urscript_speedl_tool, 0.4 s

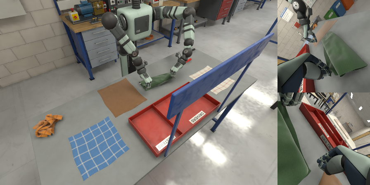R 58 715 752, 0 100 0, 68 0 -73, 0, tips 10 37 102, 20 42 106, 2 43 106, -11 44 103. L 262 717 874, -2 100 -2, 79 3 61, 0, tips 13 -35 105, 16 -46 106, 2 -39 106, -10 -39 103. Base. Camera 770, -1 72 69, 100 1 0

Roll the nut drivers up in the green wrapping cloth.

speedl(in_tool([0.041, 0.018, -0.010, 0.01, -0.01, -0.66]), a=5) # right
rq_move(166) # right
set_thumb([0.003, -0.029, 0.003]) # right
set_index([-0.004, 0.024, -0.002]) # right
set_middle([0.000, 0.023, -0.001]) # right
set_ring([0.000, 0.019, -0.002]) # right
speedl(in_tool([-0.007, 0.000, 0.010, 0.13, 0.00, -0.06]), a=5) # left
rq_move(253) # left
set_thumb([0.000, 0.000, 0.000]) # left
set_index([0.000, 0.000, 0.000]) # left
set_middle([0.000, 0.000, 0.000]) # left
set_ring([0.000, 0.000, 0.000]) # left
set_base([0.000, 0.000, 0.000])
